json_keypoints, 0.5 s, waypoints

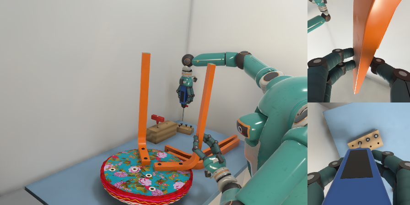R 419 -613 186, 0 -3 -100, -76 65 -2, 36, tips 0 -25 145, 12 27 146, -12 28 147. L 321 -30 210, 53 -69 50, 79 62 2, 14, tips 0 19 145, 12 -14 146, -12 -11 145. Base. Camera 364 1021 663, 13 -95 -30, -98 -16 7
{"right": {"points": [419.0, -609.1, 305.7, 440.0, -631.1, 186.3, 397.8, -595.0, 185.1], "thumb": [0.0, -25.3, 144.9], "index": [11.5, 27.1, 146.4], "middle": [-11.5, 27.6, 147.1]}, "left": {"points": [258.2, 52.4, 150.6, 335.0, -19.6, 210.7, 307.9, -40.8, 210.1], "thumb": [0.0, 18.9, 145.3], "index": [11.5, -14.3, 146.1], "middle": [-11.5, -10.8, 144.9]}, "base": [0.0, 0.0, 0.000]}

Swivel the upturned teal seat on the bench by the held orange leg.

{"right": {"points": [418.6, -608.8, 306.9, 434.0, -626.0, 187.4, 403.2, -599.7, 186.6], "thumb": [0.0, 3.8, 132.2], "index": [11.5, 3.6, 138.8], "middle": [-11.5, 3.6, 138.9]}, "left": {"points": [243.5, 6.3, 150.5, 323.7, -60.7, 210.4, 309.3, -75.2, 210.0], "thumb": [0.0, -8.4, 132.2], "index": [11.5, 12.6, 132.1], "middle": [-11.5, 9.9, 134.9]}, "base": [0.1, -0.1, 0.000]}
